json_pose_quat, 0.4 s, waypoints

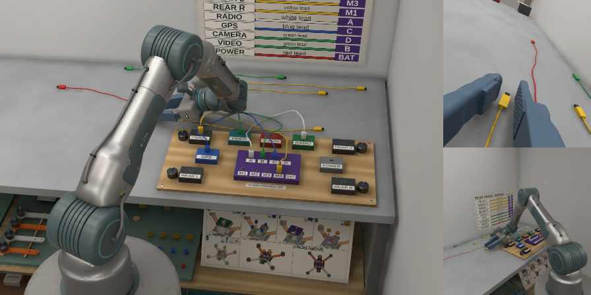R 588 -225 810, 52 78 -36, 85 -52 11, 23. Base. Camera -950 -66 1964, 74 -17 -65, -24 -97 -3
{"arm": {"position": [0.588, -0.225, 0.810], "rotation": [0.239, -0.703, -0.428, -0.514], "gripper": 0.023}, "base": [0.000, 0.000, 0.000]}

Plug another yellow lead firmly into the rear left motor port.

{"arm": {"position": [0.586, -0.223, 0.796], "rotation": [0.239, -0.704, -0.428, -0.514]}}
